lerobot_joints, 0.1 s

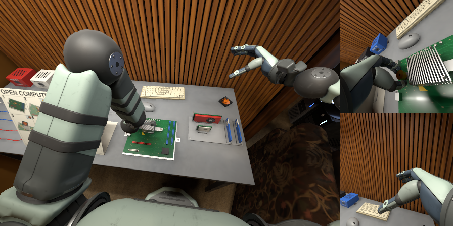R joints 143 68 49 120 12 3 -15, 529 -149 397, 26 82 -50, 94 -8 34, 81, tips 13 -10 103, 18 89 104, 3 90 105, -11 90 102. L joints 128 -9 9 127 30 27 49, 451 221 57, 2 2 -100, -87 -49 -3, 28, tips 13 -19 104, 20 -60 106, 5 -60 105, -8 -34 55. Torso joints 727. Base. Head 7 54. Camera 126 7 650, 58 7 -81, 12 -99 0
{"right_j1.pos": 142.7, "right_j2.pos": 67.8, "right_j3.pos": 49.1, "right_j4.pos": 120.3, "right_j5.pos": 12.2, "right_j6.pos": 2.9, "right_j7.pos": -15.3, "right_grip.pos": 100, "right_thumb_x.pos": 12.5, "right_thumb_y.pos": -10.3, "right_thumb_z.pos": 103.3, "right_index_x.pos": 17.7, "right_index_y.pos": 89.0, "right_index_z.pos": 104.3, "right_middle_x.pos": 3.3, "right_middle_y.pos": 89.6, "right_middle_z.pos": 105.3, "right_ring_x.pos": -10.5, "right_ring_y.pos": 89.9, "right_ring_z.pos": 102.2, "left_j1.pos": 128.1, "left_j2.pos": -9.0, "left_j3.pos": 9.1, "left_j4.pos": 127.0, "left_j5.pos": 29.9, "left_j6.pos": 27.1, "left_j7.pos": 48.7, "left_grip.pos": 35, "left_thumb_x.pos": 12.6, "left_thumb_y.pos": -18.9, "left_thumb_z.pos": 104.3, "left_index_x.pos": 19.5, "left_index_y.pos": -59.5, "left_index_z.pos": 105.5, "left_middle_x.pos": 5.3, "left_middle_y.pos": -60.1, "left_middle_z.pos": 104.7, "left_ring_x.pos": -8.3, "left_ring_y.pos": -33.9, "left_ring_z.pos": 55.2, "t1.pos": 727.2, "forward.pos": 0.0, "left.pos": 0.0, "turn_left.pos": 0.0, "pan.pos": 6.9, "tilt.pos": 54.4}

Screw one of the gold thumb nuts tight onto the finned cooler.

{"right_j1.pos": 142.7, "right_j2.pos": 67.8, "right_j3.pos": 49.1, "right_j4.pos": 120.3, "right_j5.pos": 12.2, "right_j6.pos": 3.0, "right_j7.pos": -15.3, "right_grip.pos": 100, "right_thumb_x.pos": 12.5, "right_thumb_y.pos": -10.3, "right_thumb_z.pos": 103.3, "right_index_x.pos": 17.8, "right_index_y.pos": 89.0, "right_index_z.pos": 104.3, "right_middle_x.pos": 3.3, "right_middle_y.pos": 89.6, "right_middle_z.pos": 105.3, "right_ring_x.pos": -10.6, "right_ring_y.pos": 89.9, "right_ring_z.pos": 102.2, "left_j1.pos": 128.3, "left_j2.pos": -7.9, "left_j3.pos": 8.6, "left_j4.pos": 127.0, "left_j5.pos": 28.4, "left_j6.pos": 27.5, "left_j7.pos": 46.2, "left_grip.pos": 24, "left_thumb_x.pos": 12.6, "left_thumb_y.pos": -22.9, "left_thumb_z.pos": 104.3, "left_index_x.pos": 19.5, "left_index_y.pos": -53.5, "left_index_z.pos": 105.5, "left_middle_x.pos": 5.3, "left_middle_y.pos": -56.1, "left_middle_z.pos": 105.7, "left_ring_x.pos": -8.8, "left_ring_y.pos": -33.6, "left_ring_z.pos": 55.0, "t1.pos": 727.2, "forward.pos": 0.0, "left.pos": -0.1, "turn_left.pos": 0.0, "pan.pos": 6.9, "tilt.pos": 54.4}
